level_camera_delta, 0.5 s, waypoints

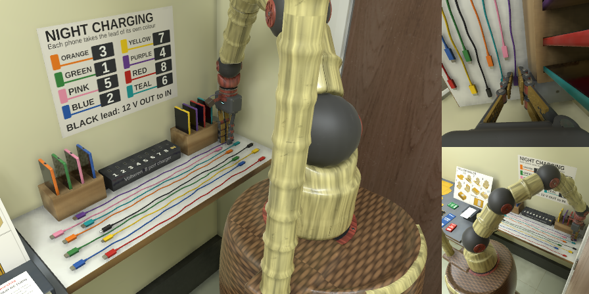R 26 676 1209, -1 100 1, -64 -2 77, 13. Base. Camera 695, 0 51 86, 100 0 0

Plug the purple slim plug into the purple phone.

R502462500500500500496 B500500500
